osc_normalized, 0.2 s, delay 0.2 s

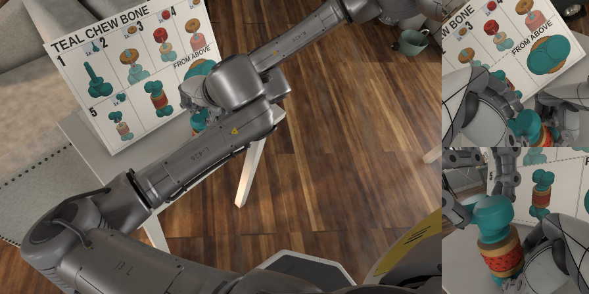R 570 80 19, -35 66 -67, 88 47 0, 12, tips 15 30 134, 16 68 135, 7 48 67, -11 46 60. L 568 82 133, -1 0 -100, -99 -12 0, 36, tips 14 -24 134, 26 -75 136, 7 -77 136, -11 -43 71. Base. Camera 179 313 691, 43 -33 -84, -53 -84 6

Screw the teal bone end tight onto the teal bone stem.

[0.000, 0.000, 0.000, 0.000, 0.000, 0.000, 1.00, 0.000, 0.000, 0.000, 0.000, 0.000, 0.000, 0.000, 0.000, 0.000, 0.000, 0.000, 0.000, 0.000, -0.002, -0.002, 0.000, 0.000, 0.000, 0.75, -0.001, -0.056, -0.015, -0.005, 0.027, -0.011, 0.000, 0.021, -0.010, 0.000, 0.000, 0.000, 0.000, 0.000, 0.000]
